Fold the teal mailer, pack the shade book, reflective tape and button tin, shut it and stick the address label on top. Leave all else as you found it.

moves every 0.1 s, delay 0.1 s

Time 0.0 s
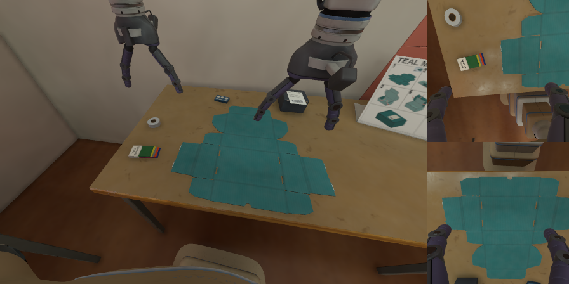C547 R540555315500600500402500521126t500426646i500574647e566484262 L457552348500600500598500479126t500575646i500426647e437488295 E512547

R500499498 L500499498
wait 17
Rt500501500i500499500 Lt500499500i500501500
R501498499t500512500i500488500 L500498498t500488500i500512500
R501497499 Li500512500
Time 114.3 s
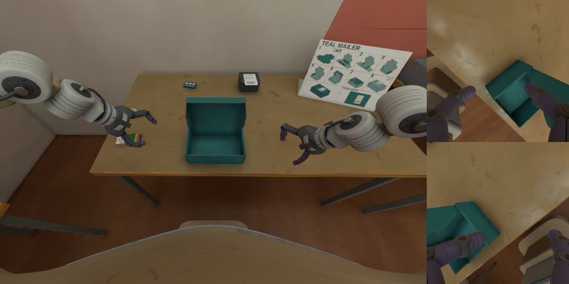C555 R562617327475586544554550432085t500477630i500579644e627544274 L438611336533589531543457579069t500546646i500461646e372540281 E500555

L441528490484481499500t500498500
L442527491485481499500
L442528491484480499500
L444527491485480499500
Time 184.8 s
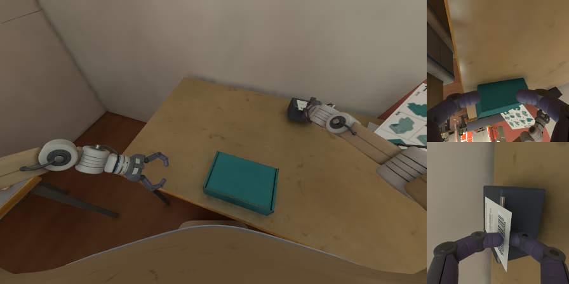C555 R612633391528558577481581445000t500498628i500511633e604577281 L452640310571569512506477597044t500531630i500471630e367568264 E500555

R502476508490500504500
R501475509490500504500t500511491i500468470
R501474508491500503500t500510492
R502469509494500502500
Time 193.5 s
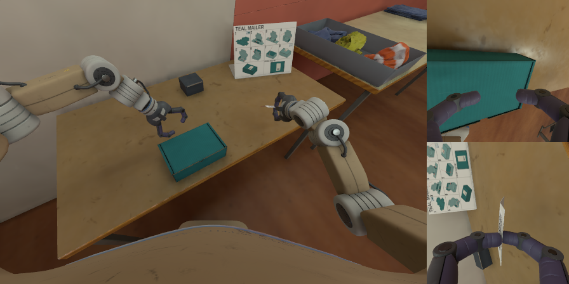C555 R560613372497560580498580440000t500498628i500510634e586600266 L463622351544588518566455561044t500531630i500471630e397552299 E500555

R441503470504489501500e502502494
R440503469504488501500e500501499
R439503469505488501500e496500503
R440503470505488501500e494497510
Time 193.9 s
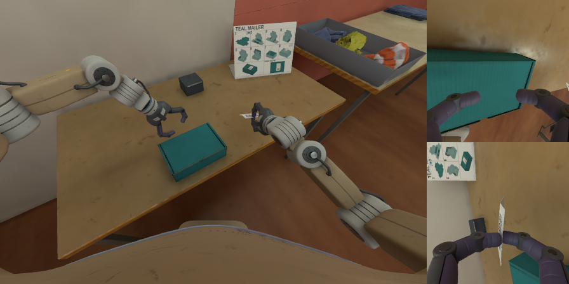C555 R535615360484555582507583445000t500498628i500510634e588601263 L463622352544588518566455560044t500531630i500471630e397552299 E500555

R440503469504489501500e491494516
R440504469504489501500e487492522
R440504469504488500500e481493521
R440503468504488500500e475493519
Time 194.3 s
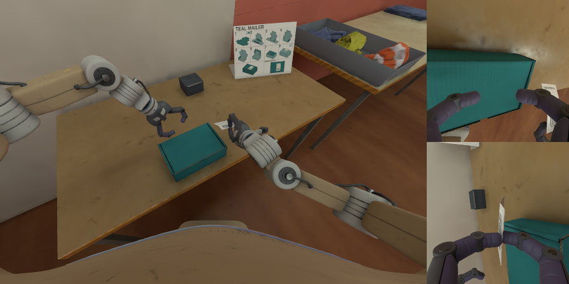C555 R510617348470550582514587452000t500498628i500510634e585599269 L463622352544588518566455560044t500531630i500471630e397552299 E500555

R442503469504489500500e470497512
R447504472503490501500e471496511
R460511480501492500500e478498507
R477517491498495499500
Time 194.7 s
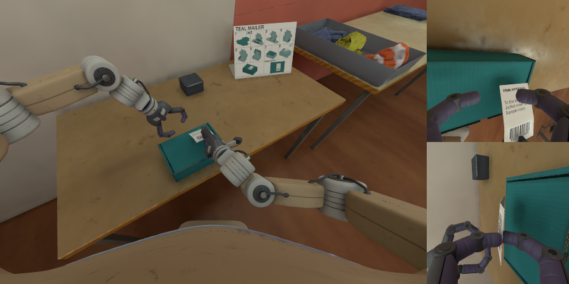C555 R486619336458545579521589460000t500498628i500510634e573597275 L463622352544588518566455561044t500531630i500471630e397552299 E500555

R490521499496498497500
R496519502493499496500
R497515503489499494500
R498511503484500491500
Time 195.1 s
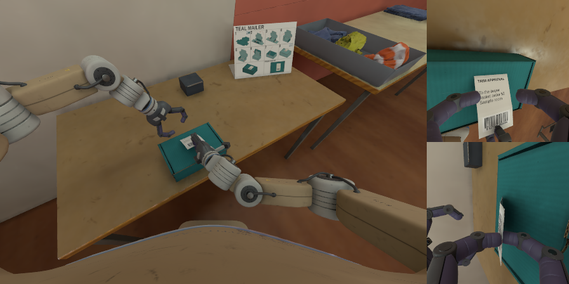C555 R479627335456550575526586457000t500498628i500510634e568598275 L463622352544588518566455561044t500531630i500471630e397552299 E500555

R499509503481500489500
R500508502480500488500
R501505499486499492500
R501501498
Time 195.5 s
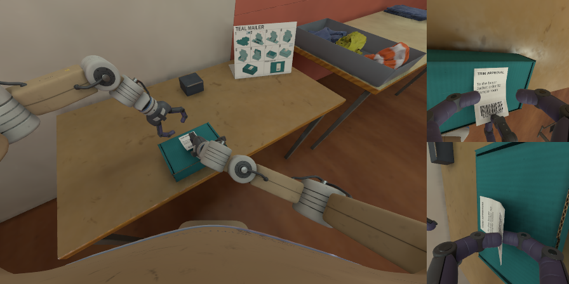C555 R478632337464570562535572440000t500498628i500510634e559599272 L463622352544588518566455561044t500531630i500471630e397552299 E500555

R501499498499500499500
hold
hold
hold
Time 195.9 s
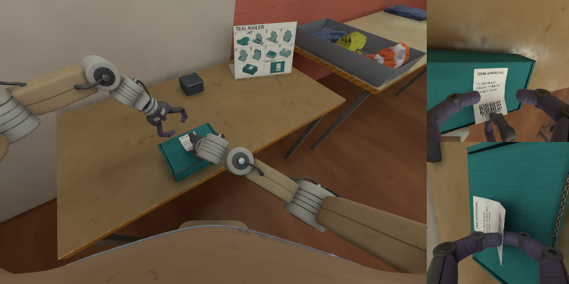C555 R478633336467577555539564434000t500498628i500510634e556599271 L463622352544588518566455560044t500531630i500471630e397552299 E500555

hold
R501498499
R502498499
hold
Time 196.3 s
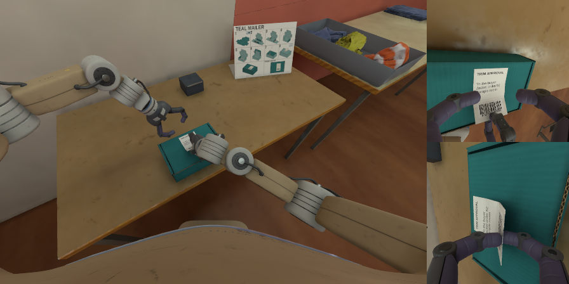C555 R478633336467577555539564434000t500498628i500510634e556599271 L463622352544588518566455560044t500531630i500471630e397552299 E500555

hold
R501499499
hold
L508502503
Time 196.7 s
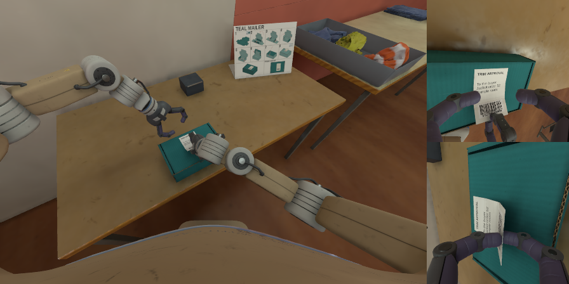C555 R478633336467577555539564434000t500498628i500510634e556599271 L463622352544588518566455561044t500531630i500471630e397552299 E500555

L521509510
L532515515
L536518518
L530519515501499500500
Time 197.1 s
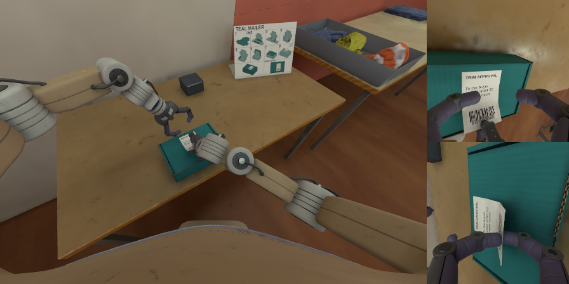C555 R479633336468577555539564434000t500498628i500510634e556600271 L468625355544588517566455561044t500531630i500471630e406553302 E500555

L520520508
L511520503
L505515500
L502511499
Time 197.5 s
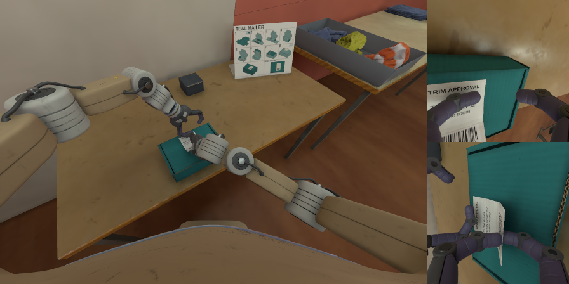C555 R478633336467577555539564434000t500498628i500510634e556599271 L479634360544588518565455561044t500531630i500471630e419557304 E500555

L500511498
L501512499
L501511499i500497503
Li500495504
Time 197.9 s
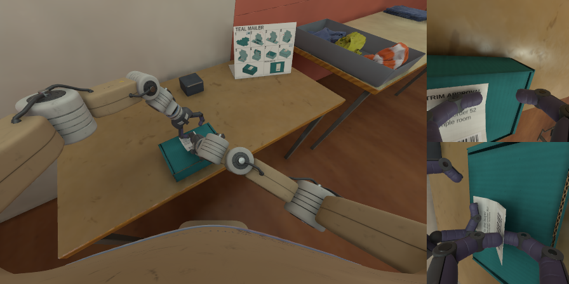C555 R478633337467576556539564434000t500497628i500510635e556599272 L479637361543589517566456561041t500531630i500474628e422557305 E500555

Li500495505
L501509500502500498500i500494506
Li500493506
Li500493506
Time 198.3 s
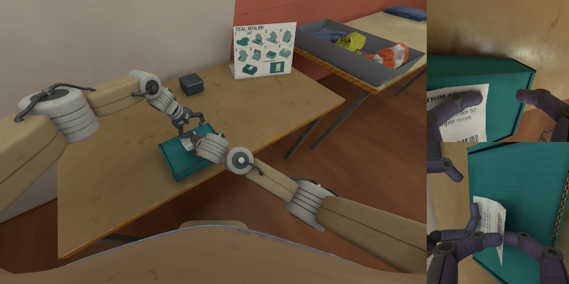C555 R478633337467577555539564434000t500498628i500510635e555599272 L479637361542589517566458562041t500531630i500474629e423557305 E500555

Rt500503498i500494497 Li500493505
Rt500500499i500499500 L501510499i500493505
Rt500498500i500502500 Li500492505
Rt500496500i500505500
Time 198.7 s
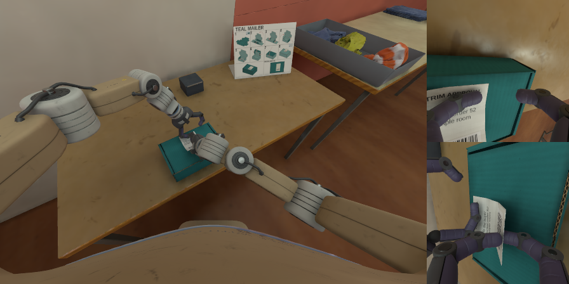C555 R478633337467577555539564434000t500497628i500510635e555599272 L479637361541590517566458562042t500531630i500473630e424557305 E500555

Rt500489501i500510498 Li500491505
Rt500489502i500509497
Ri500506495
Rt500496501i500503495 Li500490505
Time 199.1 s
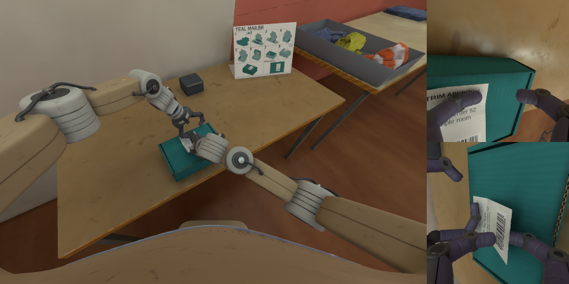C555 R478633337467577555539564434013t500488629i500517634e555599272 L479637361541590517566458562042t500531630i500473630e424557305 E500555

Ri500501495
Ri500500495 Li500489505
Ri500499495
Ri500498496e504496508
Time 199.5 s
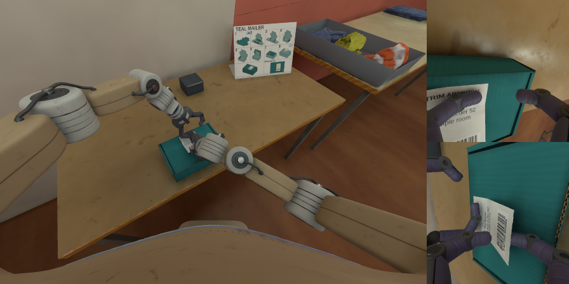C555 R478633337467577556539564434018t500484630i500519631e555599272 L479637361541590517566458562042t500531630i500472630e424557305 E500555

Re508491515 Li500489505
Ri500498497e508488519
Ri500498498e506487518 Li500488505
R502498498499500500500e503488516
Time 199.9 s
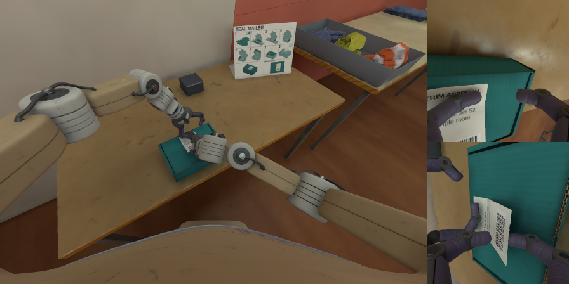C555 R478633337467576556539565434017t500484630i500517629e558596277 L479637361541589517566458562043t500531630i500472630e424557305 E500555

R503497496497500498500i500498499e496495506
R504496494495500497500e490501496
R504495493494500497500i500499499 Li500488505
R505495492494499497500 Li500487506
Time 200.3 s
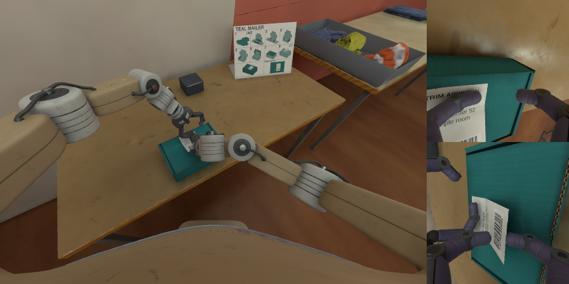C555 R479633337469578554540563433016t500484630i500516630e558593280 L479637361541589517566458562043t500531630i500472630e424557305 E500555

R505495491494499497500
R506494490495500498500i500500499
R506495490499501499500i500501501
R507494488502500500500i500501502
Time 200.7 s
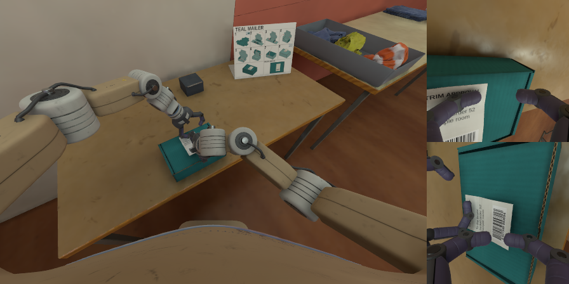C555 R480632334471583547543555429014t500484630i500515629e552596276 L479637361541589517566458562043t500531630i500471631e424557305 E500555

R508493487503500501500 Li500486506
R507493488503500502500
R504496493
hold
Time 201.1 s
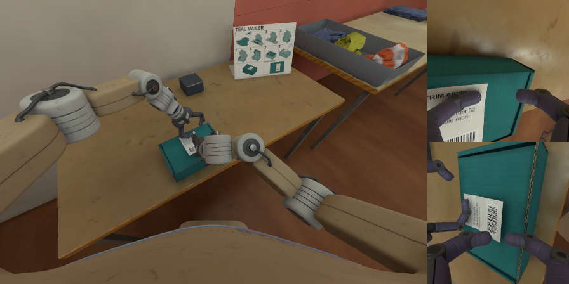C555 R483629329471581550542558430016t500484630i500516631e556599272 L479637361541589517566458562043t500531630i500471631e424557305 E500555

hold
Li500485506
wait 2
R500500501
hold
